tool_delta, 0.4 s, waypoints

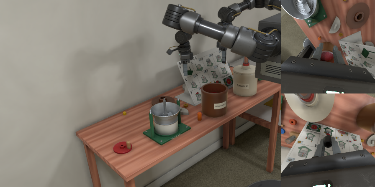R 470 664 1793, 0 100 0, -41 0 -91, 22. L 186 624 1530, 0 100 -1, 5 1 100, 33. Base. Camera 1707, -5 43 90, 99 11 0

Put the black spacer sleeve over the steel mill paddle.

R499502499500500500478 L502498500500500500500 B500500576
